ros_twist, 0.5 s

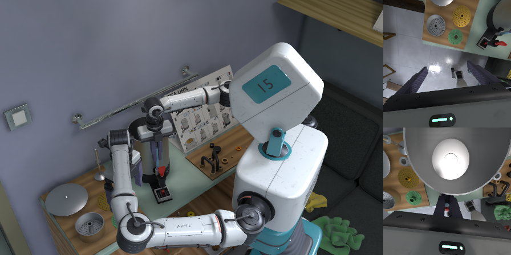R 556 -52 187, -1 0 -100, -62 -79 1, 11. L 478 240 291, 0 0 -100, 0 -100 0, 128. Base. Camera -160 923 1384, 37 -66 -65, -86 -51 1

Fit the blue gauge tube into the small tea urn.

right_twist: {linear: {x: 0.000, y: 0.000, z: -0.010}, angular: {x: 0.00, y: 0.00, z: 0.00}}
right_gripper: {position: 0.000}
left_twist: {linear: {x: 0.000, y: 0.000, z: 0.000}, angular: {x: 0.00, y: 0.00, z: 0.00}}
left_gripper: {position: 0.128}
cmd_vel: {linear: {x: 0.000, y: 0.000}, angular: {z: 0.000}}
